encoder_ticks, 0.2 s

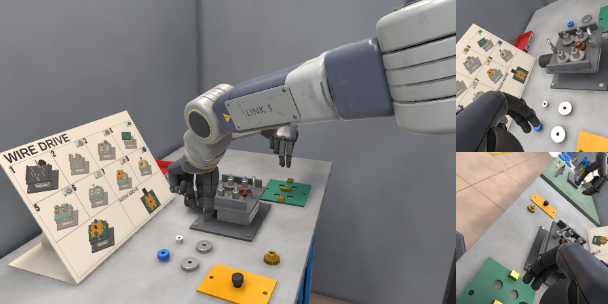R joints 75 59 -98 96 95 -71 -73, 383 -204 111, 0 3 -100, 1 100 3, 23, tips 15 28 125, 23 66 126, 6 66 126, -10 40 62, -22 40 55. L joints 76 87 -109 102 100 -37 -28, 451 267 172, 0 0 -100, -71 70 0, 38, tips 15 -20 124, 24 -73 126, 7 -73 125, -10 -40 66, -21 -39 60. Torso joints 680. Base. Camera 194 794 486, 34 -88 -33, -93 -36 0
2899,2714,927,3135,3126,1240,1218,23,15,28,125,23,66,126,6,66,126,-10,40,62,-22,40,55,2917,3035,806,3206,3186,1622,1726,38,15,-20,124,24,-73,126,7,-73,125,-10,-40,66,-21,-39,60,680,0,0,2048

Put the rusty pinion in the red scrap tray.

2876,2754,973,3202,3129,1249,1353,23,15,28,125,23,66,126,6,66,126,-10,40,64,-21,39,59,2917,3036,808,3206,3187,1621,1726,38,15,-20,124,24,-73,126,7,-73,125,-10,-40,66,-21,-39,59,679,0,0,2048
